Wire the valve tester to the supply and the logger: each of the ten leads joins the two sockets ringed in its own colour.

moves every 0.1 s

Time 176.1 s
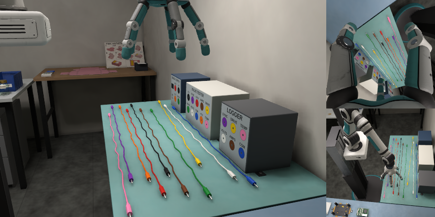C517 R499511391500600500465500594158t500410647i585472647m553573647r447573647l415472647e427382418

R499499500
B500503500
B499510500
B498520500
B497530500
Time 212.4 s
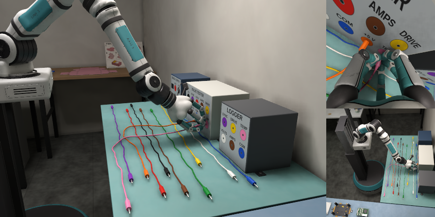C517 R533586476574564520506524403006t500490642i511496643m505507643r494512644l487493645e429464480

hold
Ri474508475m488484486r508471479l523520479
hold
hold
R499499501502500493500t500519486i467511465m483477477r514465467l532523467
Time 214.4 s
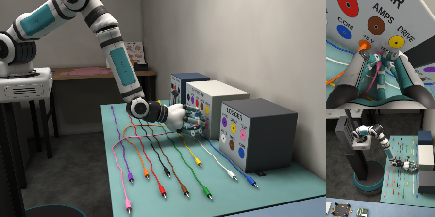C517 R535586476592532524515529406005t500491641i508498640m505508642r495512644l489493643e434474476

R512500503501500493500
R513499503
R515499503
R517499504
hold
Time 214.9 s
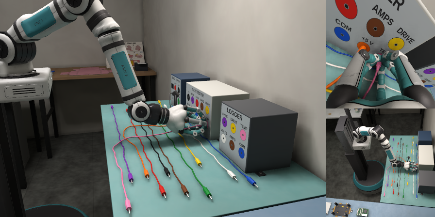C517 R536586477593528524516529406004t500491641i507498640m504507642r495511643l490492643e436477476

hold
R506499501
R501499500
R499499500
R499499500
R499499500
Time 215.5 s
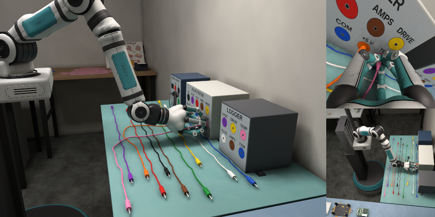C517 R536586477593528524516529406004t500491641i507498640m504507642r495511643l490492643e436476475

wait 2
Rt500511492i485505488m489484486r511482486l519510486
Rt500501500i499500500m500499500r500499500l501500500
R497498500500500500500t500499500i501500500m500501500r500501500l500500499
R495497499l500500499
R491495498t500498500i501500500m502502500r499501499l499501499
R485491496t500492502i507497502m506507501r495504500l494501501
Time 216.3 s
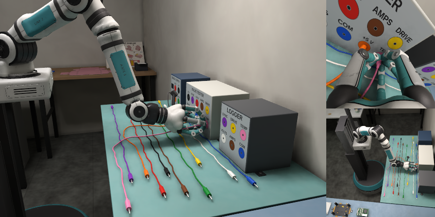C517 R534585476593528524516529406011t500488642i511497642m506510643r493515645l486490644e434475475

R480485494501501501500t500491503i509497503m506508502r495504501l493501501
R478482492501502503500m505506502r495503501l493502501
R479482489503506506500t500495502i505498503m503504502r497502501l496501501
R482485485505510510500i504499502m502502501r498501501l498501501
R485488481507514513500t500497501m502502501
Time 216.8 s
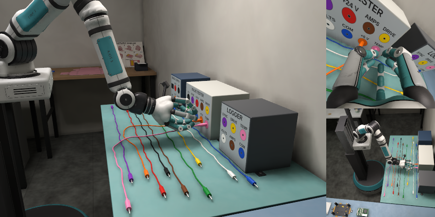C517 R524577471592535517505534406028t500478646i520493646m513518646r487519646l478492646e426462475

R489491479508517515500i502499501l499500501
R493494479508518516500
R496495479508518515500
R498497479508519515500i501500500
R500499479507519515500
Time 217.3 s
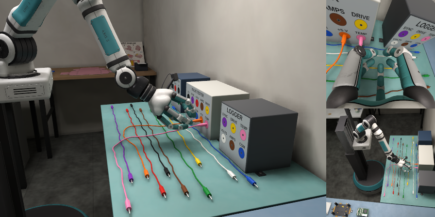C517 R520575458581559496463544418031t500476646i522493646m514519646r486519646l477492647e418452479

R502500480507519516500
R503501480506518517500
R504502479505518517500
R504503479504518518500
R504503481505518518500
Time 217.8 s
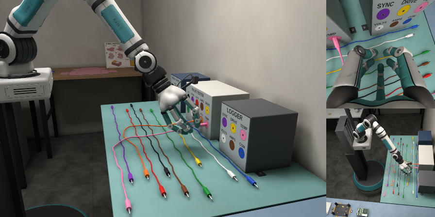C517 R522577447554582480426534442031t500476646i523493646m514519646r486519646l477492647e420453481

R504502482505519516500
R503503485506520514500
R502504487507520513500
R501504488509520512500
R501503488509520511500
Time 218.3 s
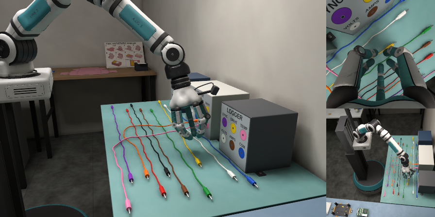C517 R523580439522595478404517477031t500476646i523493646m514519646r486519646l477492647e428464478

R501502490509519510500
R500503491509517509500
R500502493508513507500
R499500496505508504500
R499499499502503502500
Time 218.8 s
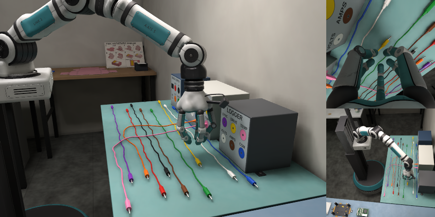C517 R523582435503599490400503506031t500476646i523493646m514519646r486519646l477492647e434476473

hold
hold
hold
hold
R500504497500501499500
R501510492500503499500
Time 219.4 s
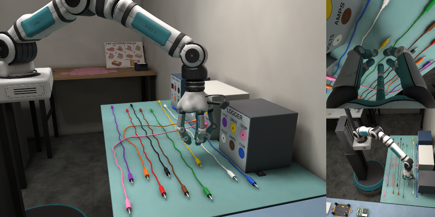C517 R523582434502599490400503507031t500476646i523493646m514519646r486519646l477492647e435477473

R503517486500504500500
R504522482500505500500
R503521485500504499500
R501515492
R500510497500501499500
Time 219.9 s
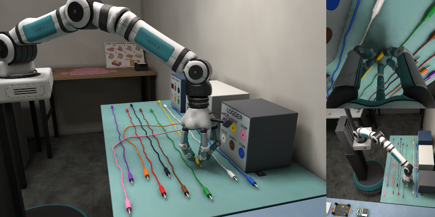C517 R525593427502599490401503513031t500476646i523493646m514519646r486519646l477492647e438488468

R500507499
R499505499
R499502499t500501500i499500500m500499500r501499500l502501499
R499500499t500504500i496501500m498497500r502496500l505502499
R499500498l505502500
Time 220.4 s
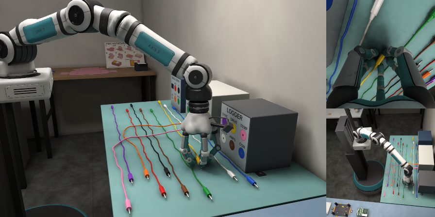C517 R526595426502599490401504514030t500477646i522493646m514519646r487519646l478493646e438490468

R499500498t500504500i496501500m497497500r503496500
R499500498t500504500i496501500m497497500r501500500l499500500
Rt500504500m497497500r500500499
R499499500i496501500m498497500
R499497501t500500499i499501499m499498499r503495498l506502498
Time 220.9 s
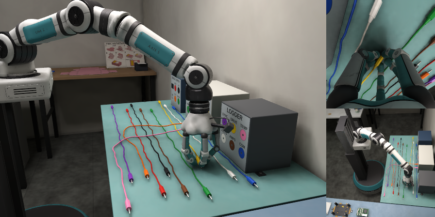C517 R526595425502599490401504514020t500484646i517494646m510514646r488517647l478493647e438491467

R499495501
R499495501t500500499i499501499r503495499l507502498
Rt500501500
hold
hold
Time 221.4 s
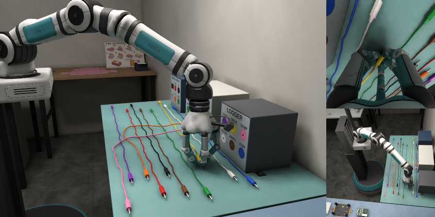C517 R526594425502599490401504514017t500484645i518494646m509513645r491515646l483493646e438490467

hold
R499496500t500502499i494502497m498497498r503494497l506504497
R498492501t500509495i484505491m492489492r509486491l516507491
R498487504t500517490i474508483m486480484r515477482l526510482
R497483509t500518488i470509478m485479481r516473477l530512477
R496480517i474509480m486482483r514475479l527513479
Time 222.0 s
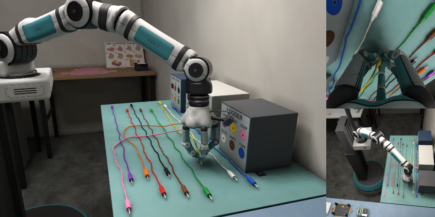C517 R525590427502599490401504514006t500489643i513495645m506507642r495512644l487493645e437486468

R495480522499499500500l526513479
R496487516
R498495507r512475480
Rm485483483
R499499500501500500500
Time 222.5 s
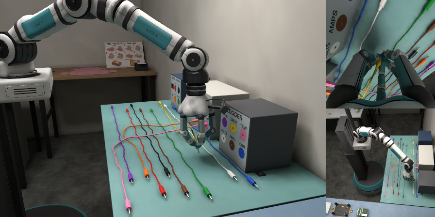C517 R524585433502599489401504513006t500490643i513495645m506507642r495512644l487493644e436479472

hold
hold
hold
hold
R496496501498497499500
R491493502495494499500
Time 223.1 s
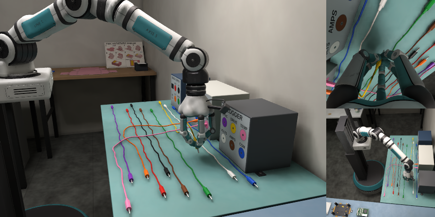C517 R524584433503599489401504511006t500490643i513495645m506507642r495512644l487493644e435478472

R484488505492488497500i474510479r511475480l525514480
R479485508489483495500
R477483510488479494500
R477483511489478494500
R479484511490477493500
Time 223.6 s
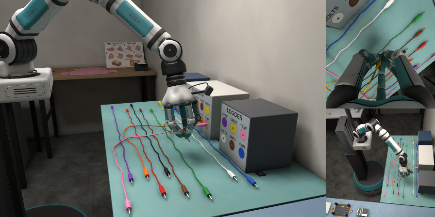C517 R514577436518595474403512478006t500490643i513496645m506507642r495512644l487493644e424458479

R480485512491477493500
R482485515492477491500
R485485518494478489500
R488486522497479487500i474510478m485484484r510474480
R491487526498479485500
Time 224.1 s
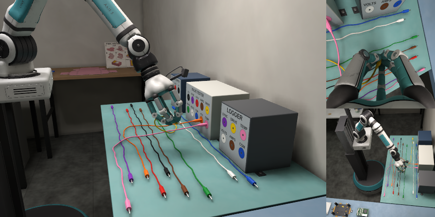C517 R507569445547585476425524438006t500490643i513496645m506507642r495512644l487493644e409444484

R497489529498480484500
R503492531498480484500
R509497533497479485500
R515499532496478486500l525515480
R521502531495477487500
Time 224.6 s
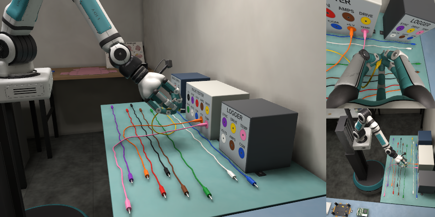C517 R511565463575566495463535414006t500490643i512496645m506507642r495512644l487493644e406442485

R525505530494477488500
R529508528494479489500
R530509525494481490500
R524508519495485492500
R515505512497491494500m484484484r509473480l525515479
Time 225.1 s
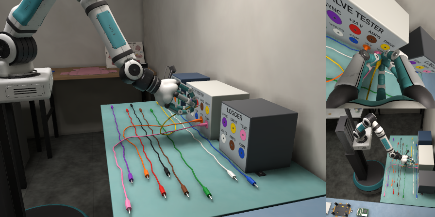C517 R526569477583552518503528404006t500490643i512496645m506507642r495512644l487493644e418452483

R507501505499496497500
hold
hold
hold
hold
R499499500500500499500
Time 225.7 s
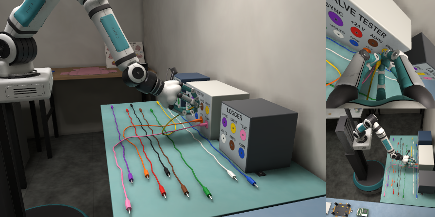C517 R528569479584550521508527404006t500490643i512496645m505507642r495512644l487493644e420453482

R500499500500500500500t500514490i474511477r510473479l525516479
R502499498499499506500
R505498496498499511500
R506498494497500512500
R506498494496500511500
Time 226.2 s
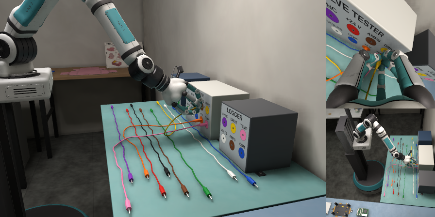C517 R530569477576562519505524403006t500490642i512496645m505507642r495512644l487493644e419452483

R505500496
R504503498499500502500
R503504499r509472479l525517479
R502502499
R502501500
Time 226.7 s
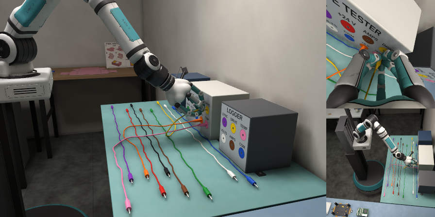C517 R532571476573566518504523403006t500490642i512496645m505508642r494512644l487493645e421454483

R502501500
R502500501
R502498501
R502498501
R503498501t500513491m485483483l525518478
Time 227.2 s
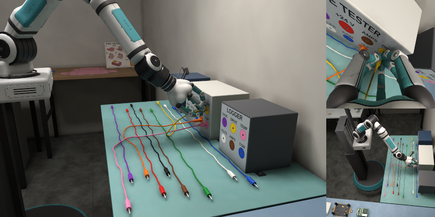C517 R533572476573566518504523403006t500490642i512496645m505508642r494512644l487493645e421455483

hold
hold
R501498501501500498500l524518479
R500499501502500493500t500519486i468512468m481477474r515466468l532520468
R498501501503499487500t500521484i466512465m480475471r516464465l534521465
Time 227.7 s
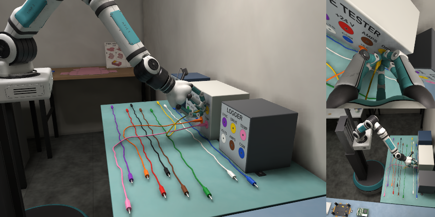C517 R533572476577561520505524403005t500491642i512497644m505508642r494512644l487494644e422455482

R498500500504499483500
R498499500505500482500i466512464r517464464
R499499500505500482500m480474470
R499499500504500482500i468511467r516465466l532522466
R500500500504500483500i470508471m482474470r516465465l533522464
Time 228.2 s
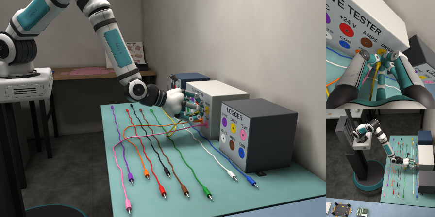C517 R533572476591533524514529405005t500492641i508499641m504508642r494513644l488494644e427462478

R500499500504500485500
R502497500501500495500m482473470l532522465
R504495501498500506500l532522466
R505493502497500511500
R507494502497500510500
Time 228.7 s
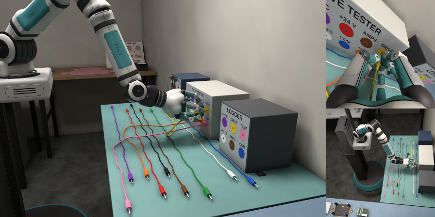C517 R533572476590536523513529405005t500492641i508498641m504508642r494513644l488494644e427463478

R508496502498500504500
R509498503500500497500t500519486r517464465l531523467
R509499502502500492500
R511499503503500490500t500521483r521467465l535514466
R512499503502500492500
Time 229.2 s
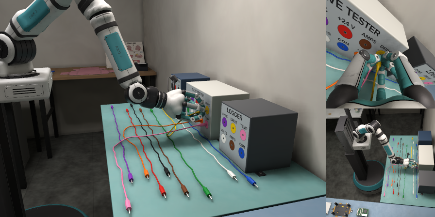C517 R534572476593530524515530406004t500492641i508498641m504508641r495512644l489493643e428464478

R513498503
R515498504l534515468
R517498504
R518498504
hold
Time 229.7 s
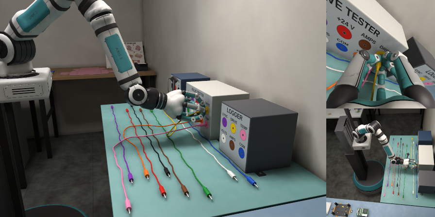C517 R534572476593529524515529406004t500492641i508499641m504508641r494512644l489493643e429466477

hold
R519499505
R522499506500500499500
hold
Rm483473472r520468466l532517468
hold
